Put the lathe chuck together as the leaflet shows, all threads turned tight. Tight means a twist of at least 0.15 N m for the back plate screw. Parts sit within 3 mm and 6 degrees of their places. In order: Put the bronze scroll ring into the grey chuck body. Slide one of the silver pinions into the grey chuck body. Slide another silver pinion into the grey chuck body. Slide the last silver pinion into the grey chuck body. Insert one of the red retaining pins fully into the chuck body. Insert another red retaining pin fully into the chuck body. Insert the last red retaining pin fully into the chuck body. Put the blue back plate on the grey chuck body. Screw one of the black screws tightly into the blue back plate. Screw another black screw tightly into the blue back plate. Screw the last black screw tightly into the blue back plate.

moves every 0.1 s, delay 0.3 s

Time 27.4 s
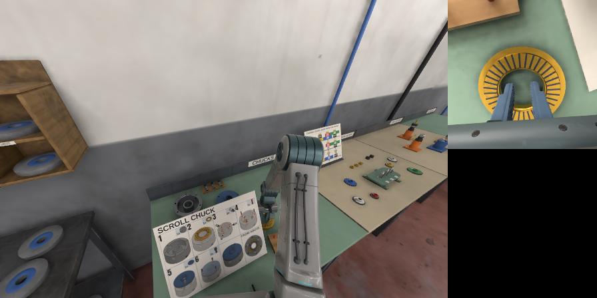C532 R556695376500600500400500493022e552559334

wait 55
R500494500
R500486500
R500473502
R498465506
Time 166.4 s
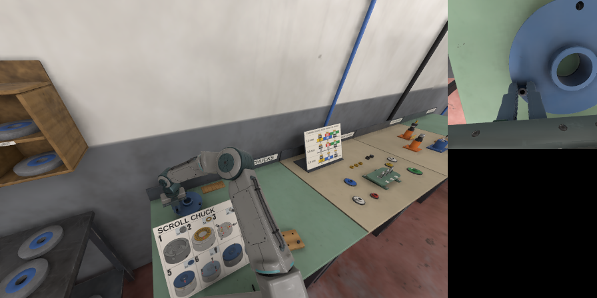C532 R441676375499600500597501525012e508573341

R500501499500561500500
R500501499500561500500
R499501499500560500500
R499501500500560500500
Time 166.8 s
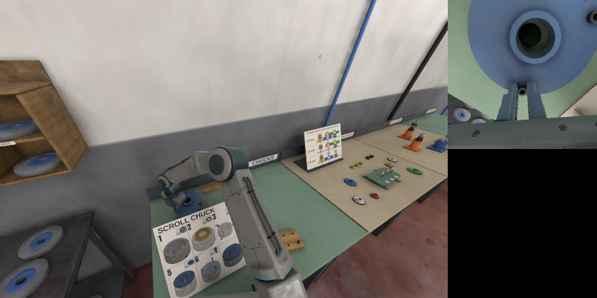C532 R441676375500600500587501451012e504570337

R499501500500560500500
R499501500500560500500
R499501500500560500500
R499501500500560500500
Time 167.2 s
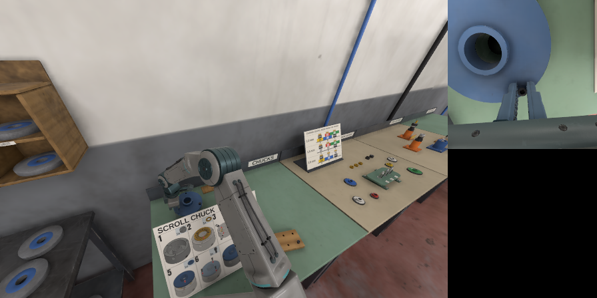C532 R441676375500600501518501402012e498567331

R499501500500561500500
R499501500500561500500
R500501501500560501500
R500501501500560501500
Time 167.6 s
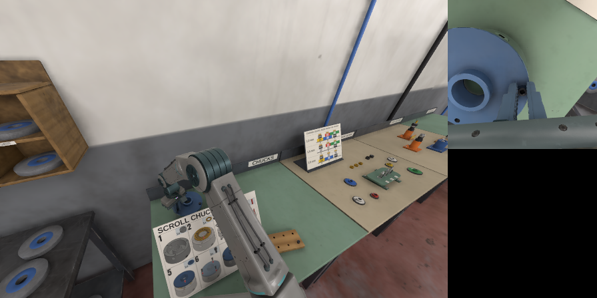C532 R441676375500600501436501423012e491566326

R500501501500560500500
R500501501500560500500
R500501501500560500500
R500501501500561500500
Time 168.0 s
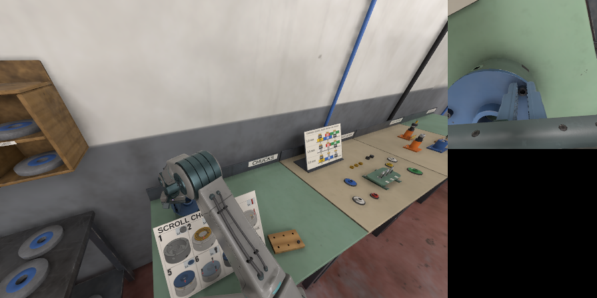C532 R441676375499600500400499501012e485565320

R501500500500561500500
R501500500500560499500
R501500500500560499500
R501500500500560500500
